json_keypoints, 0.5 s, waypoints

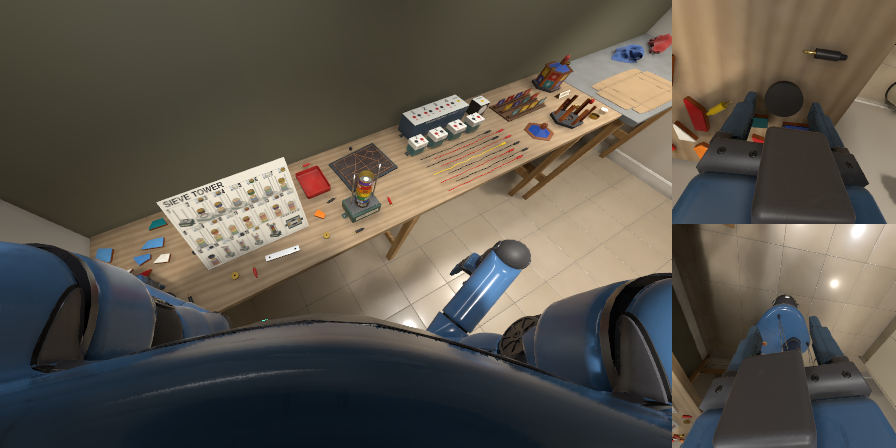R 316 -416 99, 0 0 -100, -65 -76 0, 69. L 214 609 41, 0 0 -100, -83 -56 -1, 75. Base. Camera 96 3 840, 48 2 -87, 5 -100 0
{"right": {"points": [316.3, -415.5, 218.7, 344.6, -381.7, 98.6, 287.4, -449.4, 98.8]}, "left": {"points": [213.5, 608.5, 160.6, 174.5, 582.3, 40.4, 253.2, 635.8, 40.9]}, "base": [0.0, 0.0, 0.000]}

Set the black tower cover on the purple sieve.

{"left": {"points": [213.5, 609.8, 140.0, 191.1, 594.8, 19.9, 236.7, 625.8, 20.2]}, "base": [0.0, 0.1, 0.000]}
